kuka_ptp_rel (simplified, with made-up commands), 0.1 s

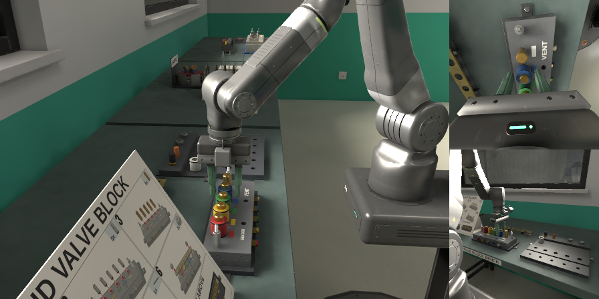R joints -27 35 96 0 49 -62, 487 148 893, 0 0 -100, -100 1 0, 44. Torso joints 432. Base. Camera 413 902 1316, 9 -91 -40, -100 -9 -1

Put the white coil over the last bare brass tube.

PTP_REL {A1 0.00, A2 -0.72, A3 -0.32, A4 0.00, A5 1.05, A6 0.00}
